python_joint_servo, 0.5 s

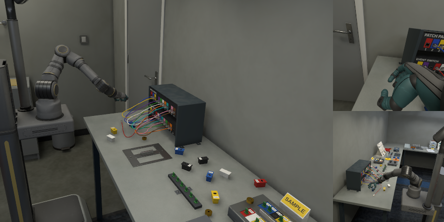R joints 116 -49 105 131 126 58 -59, 505 63 121, 21 59 -78, 95 -32 1, 12, tips 15 22 91, 14 57 92, 5 37 62. Torso joints 588. Base. Camera -10 -1533 706, 44 82 -36, 89 -46 5
arm.servo_j([2.027, -0.859, 1.826, 2.281, 2.205, 1.006, -1.023])
arm.gripper.move(0.012)
arm.move_thumb(0.015, 0.022, 0.091)
arm.move_index(0.014, 0.057, 0.092)
arm.move_middle(0.005, 0.037, 0.062)
torso.move(0.588)
base.move(0.000, 0.000, 0.000)

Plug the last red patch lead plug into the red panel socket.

arm.servo_j([2.052, -0.862, 1.850, 2.270, 2.193, 1.049, -1.049])
arm.move_middle(0.005, 0.036, 0.062)
